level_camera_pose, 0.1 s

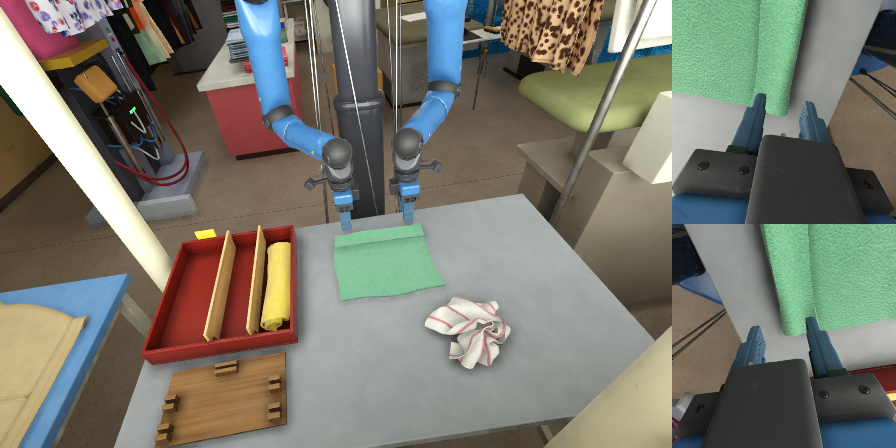R -46 633 729, 0 100 -1, 7 -1 -100, 48. L 134 633 741, 1 100 -1, -7 1 100, 40. Base. Camera 708, -8 66 75, 99 12 0
R489658432500600499507499400048 L533658435501600499493501600040 B500500500

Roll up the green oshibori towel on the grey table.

R488657436501600492507492401040 L533656439501600492493508599038
